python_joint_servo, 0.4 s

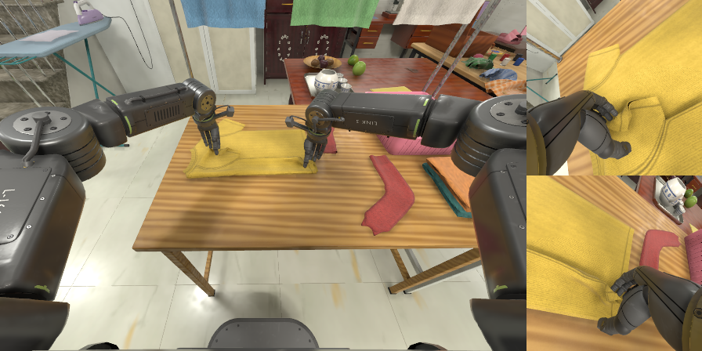R joints 101 30 -112 82 -93 70 -107, 586 -141 812, -35 12 -93, 87 -31 -37, 47, tips 12 10 104, 18 69 105, 3 69 105, -11 69 102, -23 71 91. L joints 95 25 -105 62 88 -70 49, 642 160 817, -36 -7 -93, -91 -17 37, 46, tips 13 -10 104, 18 -69 105, 4 -68 105, -10 -69 103, -23 -71 92. Torso joints 581. Base. Head 0 48. Camera 133 0 1249, 67 0 -75, 0 -100 0
right.servo_j([1.765, 0.518, -1.962, 1.431, -1.625, 1.218, -1.863])
right.gripper.move(0.047)
right.move_thumb(0.012, 0.010, 0.104)
right.move_index(0.018, 0.069, 0.105)
right.move_middle(0.003, 0.069, 0.105)
right.move_ring(-0.011, 0.069, 0.102)
right.move_little(-0.023, 0.071, 0.091)
left.servo_j([1.662, 0.433, -1.834, 1.083, 1.544, -1.227, 0.858])
left.gripper.move(0.046)
left.move_thumb(0.013, -0.010, 0.104)
left.move_index(0.018, -0.069, 0.105)
left.move_middle(0.004, -0.068, 0.105)
left.move_ring(-0.010, -0.069, 0.103)
left.move_little(-0.023, -0.071, 0.092)
torso.move(0.581)
base.move(0.000, 0.000, 0.000)
head.move(0.001, 0.839)

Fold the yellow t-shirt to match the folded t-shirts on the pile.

right.servo_j([1.756, 0.488, -1.977, 1.351, -1.704, 1.167, -1.866])
right.move_thumb(0.012, 0.009, 0.104)
right.move_ring(-0.011, 0.068, 0.102)
left.servo_j([1.648, 0.386, -1.834, 0.985, 1.478, -1.150, 0.837])
left.move_middle(0.003, -0.069, 0.105)
